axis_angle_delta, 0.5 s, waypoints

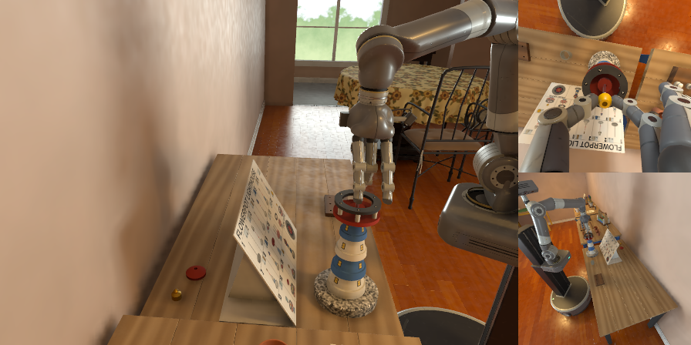R 325 380 365, 0 1 -100, -57 82 1, 19, tips 0 -22 176, 30 100 175, 0 20 178, -30 94 176. Base. Camera 72 1185 759, 50 -75 -43, -83 -56 1

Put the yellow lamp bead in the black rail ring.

position: 0.0 0.0 -0.6; rotation: -0.71 -0.24 0.66 0.4; gripper: 0.4; thumb: 0.0 0.9 -0.3; index: 0.0 0.1 0.0; middle: 0.0 -1.4 -0.5; ring: 0.0 0.0 0.0
base: 0.0 0.0 0.0
